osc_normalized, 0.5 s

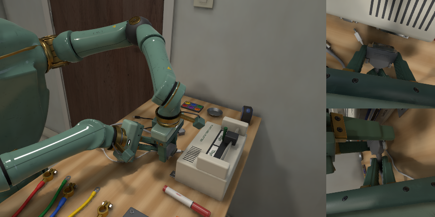R 556 281 849, 39 80 -45, 7 -51 -86, 9. L 600 288 847, -3 14 -99, 15 -98 -14, 54. Camera 901 -163 1301, -51 70 -49, 79 61 5

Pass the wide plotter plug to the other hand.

[0.003, -0.001, -0.002, 0.005, -0.007, -0.002, 0.45, -0.002, 0.001, -0.005, 0.000, 0.000, 0.000, 0.20]
